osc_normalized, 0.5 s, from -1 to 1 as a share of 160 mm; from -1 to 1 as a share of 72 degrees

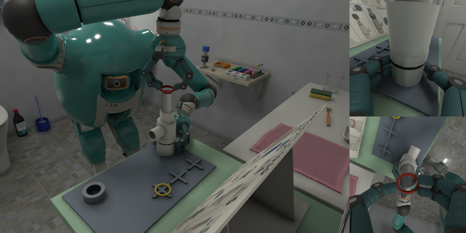R 481 -20 1017, -1 2 -100, -75 -66 0, 32, tips 0 -26 129, 12 23 130, -12 23 131. L 478 -13 832, 53 -82 -20, -84 -54 1, 50, tips 0 34 145, 12 -33 146, -12 -34 146. Camera 966 -380 1254, -69 55 -47, 61 79 4

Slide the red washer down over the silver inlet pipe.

[0.001, 0.006, -0.121, -0.012, -0.012, 0.001, 0.72, 0.000, 0.000, 0.000, 0.000, 0.000, 0.000, 0.000, 0.000, 0.000, 0.000, 0.000, 0.000, 0.000, 0.000, 0.000, 0.44, 0.000, 0.000, 0.000, 0.000, 0.000, 0.000, 0.000, 0.000, 0.000]
